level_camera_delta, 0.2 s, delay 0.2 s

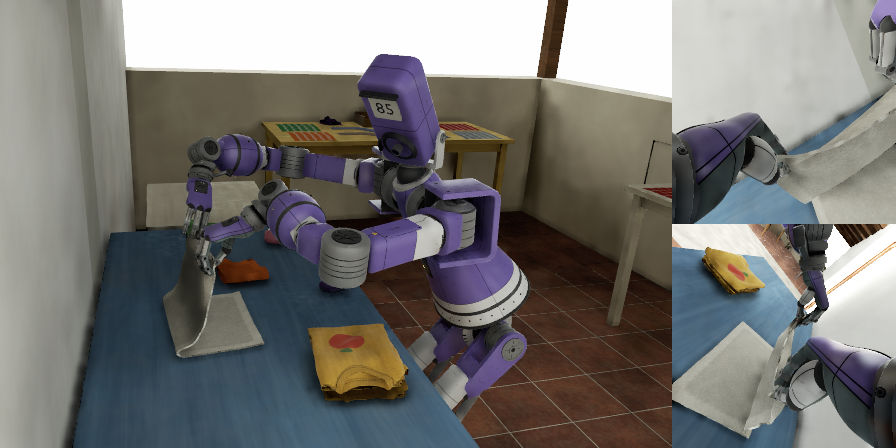R -342 552 1487, -24 97 -7, 28 0 -96, 0, tips 17 41 123, 23 56 125, 4 56 126, -13 50 122. L -264 557 1277, -25 96 -9, 91 27 32, 0, tips 11 -46 122, 19 -54 125, 3 -55 125, -13 -49 122. Base. Camera 1560, 1 32 95, 100 -5 0

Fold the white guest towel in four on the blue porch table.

R460489485497505511500t502526487i497483493m500490495r500500500 L459488486501500495500t508477488i501518492m501508497r500500500 B500500500
